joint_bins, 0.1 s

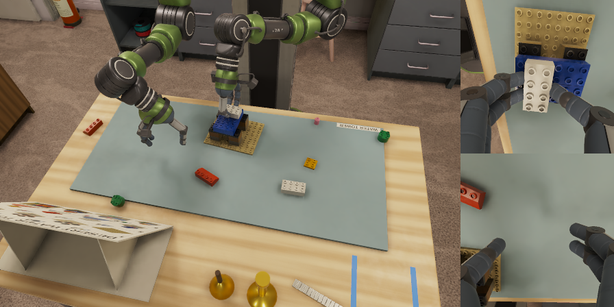R joints 2 14 93 42 -109 94, 539 -171 96, 0 0 -100, 12 -99 0, 78, tips 0 -48 145, 12 47 146, -12 47 146. L joints -43 -4 117 -22 -82 -146, 392 -20 104, -4 0 -100, 99 -11 -4, 25, tips 0 21 144, 12 -21 146, -12 -21 146. Torso joints 609. Base. Camera 1065 198 816, -57 -20 -80, -24 97 -6

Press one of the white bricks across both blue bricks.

128 128 128 128 128 128 159 128 128 128 128 128 128 128 128 128 127 128 127 128 128 129 20 128 128 128 128 128 128 128 128 128 128 128 128 128
